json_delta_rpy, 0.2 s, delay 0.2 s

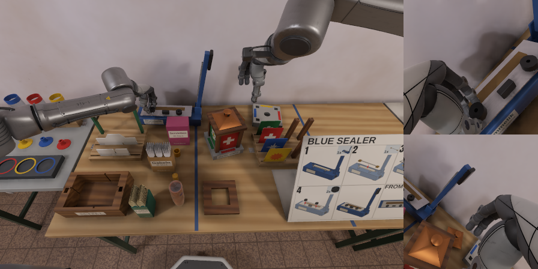R 583 -114 323, 0 0 -100, 98 19 0, 64, tips 12 11 134, 26 91 135, 7 91 136, -11 43 71. L 739 258 92, 0 0 -100, -97 25 0, 14, tips 16 -33 134, 26 -68 136, 7 -59 134, -11 -47 60. Base. Head 2 50. Camera 133 4 655, 63 3 -77, 4 -100 0

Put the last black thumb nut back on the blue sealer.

{"left": {"position": {"x": 0.2, "y": 0.2, "z": -1.2}, "grip": 0.00}}
